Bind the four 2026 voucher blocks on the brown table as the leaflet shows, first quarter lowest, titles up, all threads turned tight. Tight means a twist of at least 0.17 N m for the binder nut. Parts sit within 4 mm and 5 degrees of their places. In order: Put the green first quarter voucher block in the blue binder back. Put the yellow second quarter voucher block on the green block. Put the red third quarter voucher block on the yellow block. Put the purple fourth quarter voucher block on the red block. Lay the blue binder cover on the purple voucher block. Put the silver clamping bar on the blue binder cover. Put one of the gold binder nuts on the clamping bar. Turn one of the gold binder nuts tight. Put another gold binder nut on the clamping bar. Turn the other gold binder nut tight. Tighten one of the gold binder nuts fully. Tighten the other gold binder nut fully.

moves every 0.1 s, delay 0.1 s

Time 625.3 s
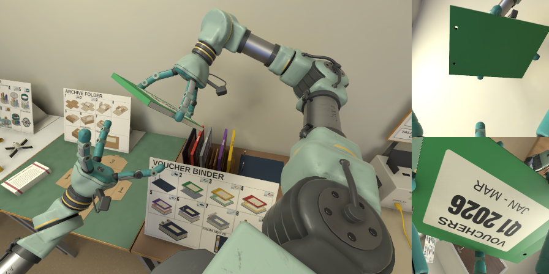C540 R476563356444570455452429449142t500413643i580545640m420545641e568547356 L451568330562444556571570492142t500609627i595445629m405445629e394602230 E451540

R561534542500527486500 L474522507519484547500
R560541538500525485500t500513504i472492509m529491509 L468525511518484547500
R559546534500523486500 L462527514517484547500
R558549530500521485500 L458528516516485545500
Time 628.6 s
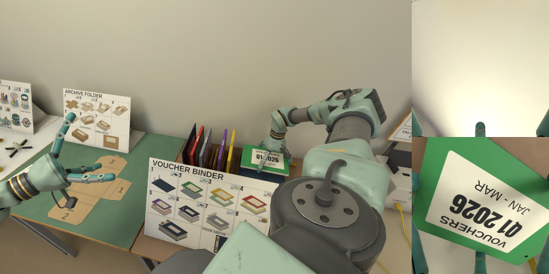C541 R573660398503600500403503525142t500414644i580546640m420547640e588558343 L424589341571501571464587535142t500609627i595445629m405445629e381578228 E451540

R500502498
Rt501507502
Rt501507502i468492510m531492510
Rt501507502
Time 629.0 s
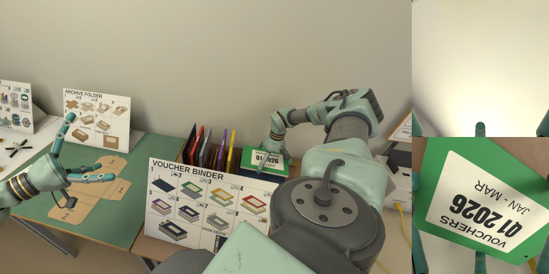C541 R573661398503600500403503525142t500414644i580546640m420546640e587558344 L424589341571501571464587535142t500609627i595445629m405445629e381578228 E451540

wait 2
Rm532492510
Rt501506502
R500496499t501506502
Rt501506502
Rt501506502
Rt501506502
Rt501506502
Rt501506502
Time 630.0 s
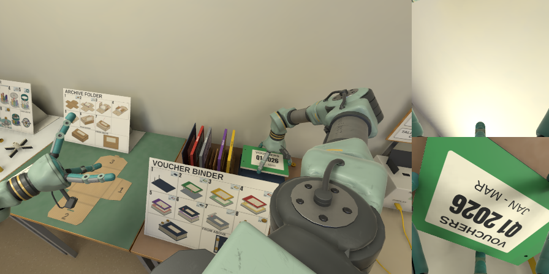C541 R573661398503600500403503524142t500414643i580546640m420546640e587558344 L424589341571501571464587535142t500609627i595445629m405445629e381578228 E451540

hold
R499501498
R499509498
R499517498
R500522498
R500523498
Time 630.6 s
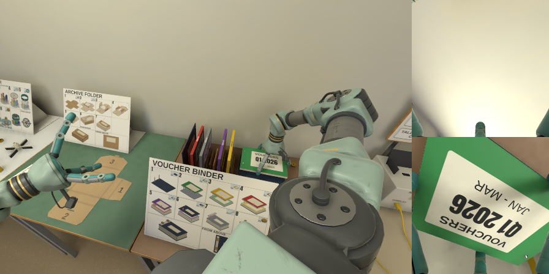C541 R573665398503600500403503524142t500414643i580546640m420546640e585559345 L424589341571501571464587535142t500609627i595445629m405445629e380578229 E451540

R500522498
R500520498
R500516498
R500511498
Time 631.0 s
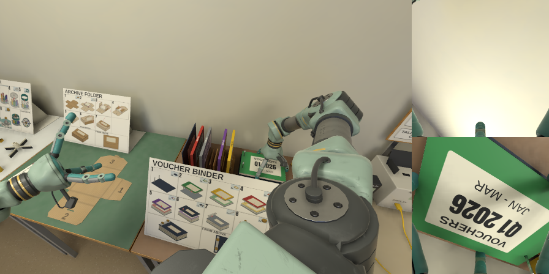C541 R573673398503600500403503525142t500414643i580546640m420546640e580563348 L424589341571501571464587535142t500609627i595445629m405445629e381578228 E451540

Ri467492510
hold
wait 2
R499498498t500503501i485495506m515495506
Rt500499500i500500501m500500501
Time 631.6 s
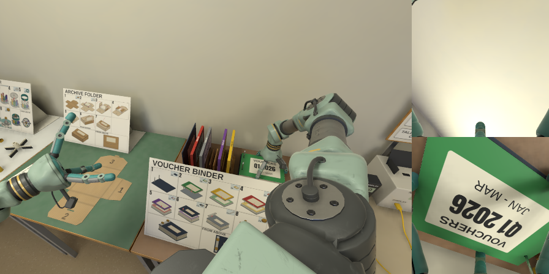C541 R573676398503600500403503524142t500414643i580546640m420546640e578565349 L424589340571501571464587535142t500609627i595445629m405445629e381578228 E451540

Rt500498499i501501499m499501499
R500497499t500497498i502502498m498502498
Rt500496497i503502497m497502497
Rt500491494i507504494m494504494
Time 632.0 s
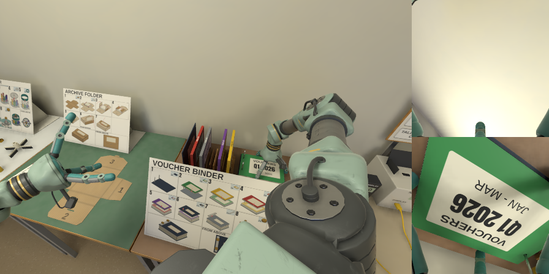C540 R573676398503600501403503525142t500411641i582547639m418547639e578565350 L424589341571501571464587535142t500609627i595445629m405445629e381578229 E451540

Rt500490494m495503495
Rt500492495i503502497m497502497
Rt500495497
hold
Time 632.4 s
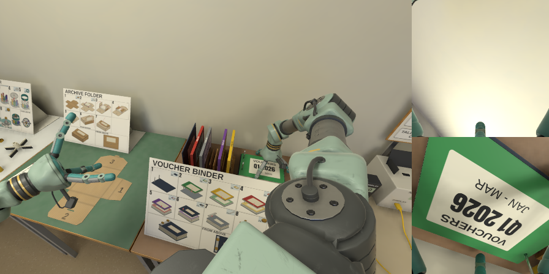C541 R573676398503600501403503525142t500401635i588551634m413550634e577565350 L424589341571501571464587535142t500609627i595445629m405445629e381578229 E451540

R500490497
R500476498
R500458498
R499441498500500502500
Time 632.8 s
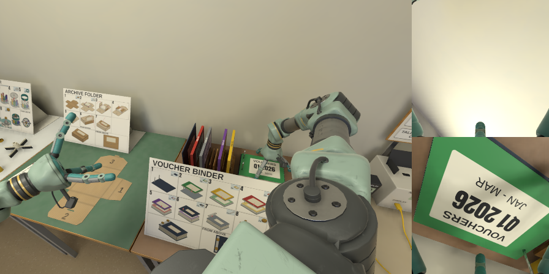C541 R573672398503600501403503524142t500399634i587551634m413551634e579564349 L424589341571501571464587535142t500609627i595445629m405445629e381578228 E451540

R499435498
R498439498500500503500
R499454498
R499472499
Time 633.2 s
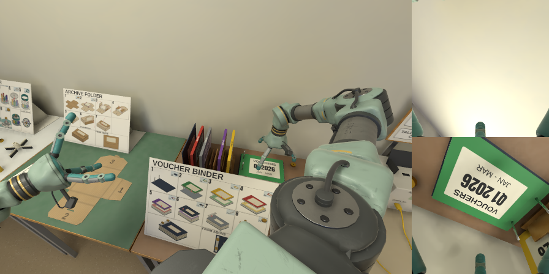C540 R572653398500600501403500525142t500399634i587551634m413551634e590556342 L424589341571500571464587535142t500609627i595445629m405445629e380578229 E451540

hold
hold
hold
hold
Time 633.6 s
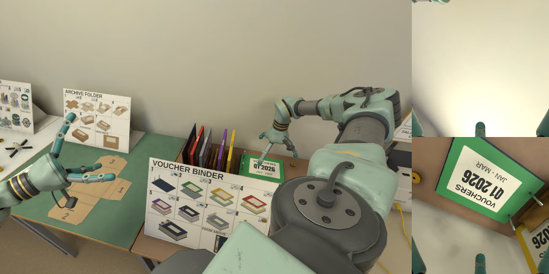C541 R572649398500600500403500524142t500399634i587551634m413551634e593555339 L424589341571501571464587535142t500609627i595445629m405445629e381578229 E451540

R495487498500497500500t500504504i496497504m504498504
R488475499500492500500t500512509i489494509m511494509
R478459500500485500500t500513509m510494508
R470449501500479500500t500513508i489493508m512493508
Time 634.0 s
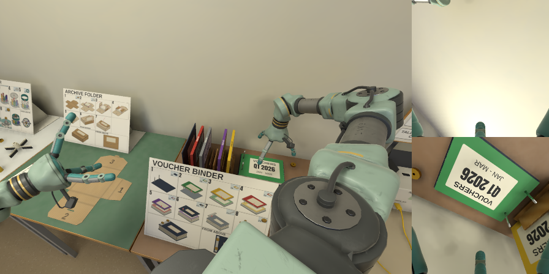C540 R570645399500600500402500520142t500406640i582547639m418548639e593555339 L424589341571501571464587535142t500609627i595445629m405445629e380578229 E451540

R459444502500472500500t500510505i489493506m511493506
R451445503500466500500t500508503i490494504m510494504
R441454504499459500500t500507501i491495502m508495502
R435467504499455500500t500505501i489494501m511494501
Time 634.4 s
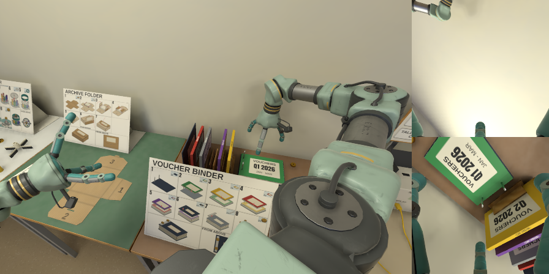C540 R557627400500600500401500488142t500419646i569540646m431540646e593553339 L424589341571501571464587535142t500609627i595445629m405445629e381578229 E451540

R433487504499453500500t500504500i489494500m511494500
R436506504500456500500t500505500i490494500m511494500
R448520503500464500500t500510500i490494500m510494500
R462525501501473500500t500510500i490494500m511494500
